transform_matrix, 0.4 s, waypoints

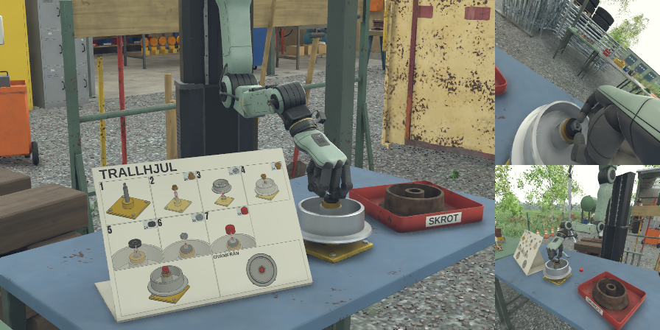R 594 96 125, 3 1 -100, 93 36 3, 9, tips 14 35 130, 24 72 131, 8 54 76, -13 52 68. Base. Camera 2029 -529 614, -93 27 -25, 28 96 0
matrix: -0.361 0.932 0.033 0.594 0.933 0.361 0.010 0.096 -0.002 0.035 -0.999 0.125; gripper: 0.009; thumb: 0.014 0.035 0.130; index: 0.024 0.072 0.131; middle: 0.008 0.054 0.076; ring: -0.013 0.052 0.068
base: 0.000 0.000 0.000

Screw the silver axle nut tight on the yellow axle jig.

matrix: -0.055 0.998 0.030 0.591 0.998 0.055 0.002 0.099 0.000 0.030 -1.000 0.123; gripper: 0.000; thumb: 0.024 0.059 0.117; index: 0.028 0.052 0.118
base: 0.000 0.000 -0.001
